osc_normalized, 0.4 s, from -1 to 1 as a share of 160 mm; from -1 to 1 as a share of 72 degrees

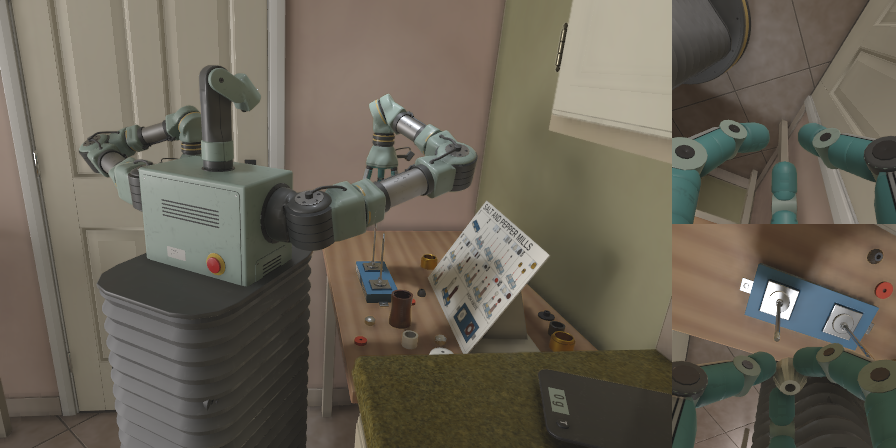R 469 -199 245, 0 -1 -100, -93 -37 1, 18, tips 0 -15 144, 16 7 145, -17 8 145. L 300 328 185, 0 0 -100, 1 100 0, 23, tips 0 20 147, 17 -10 147, -17 -10 147. Base. Camera -746 -648 605, 85 41 -33, 44 -89 4

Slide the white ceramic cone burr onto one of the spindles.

[-0.016, 0.030, -0.151, 0.000, 0.000, 0.000, 0.96, 0.000, 0.000, 0.000, 0.000, 0.000, 0.000, 0.000, 0.000, 0.000, 0.000, 0.000, 0.000, 0.000, 0.000, 0.000, 0.67, 0.000, 0.000, 0.000, 0.000, 0.000, 0.000, 0.000, 0.000, 0.000, 0.000, 0.000, 0.000]
